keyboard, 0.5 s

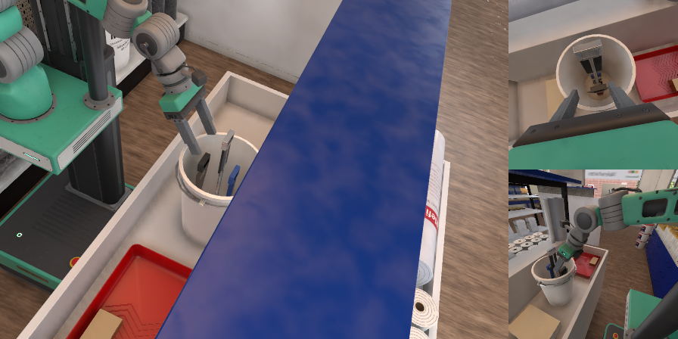R 13 715 675, 46 87 -20, -39 0 -92, 67. Camera 1019, 15 76 64, 98 -19 0

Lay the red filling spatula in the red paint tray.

> d5 f46 s13
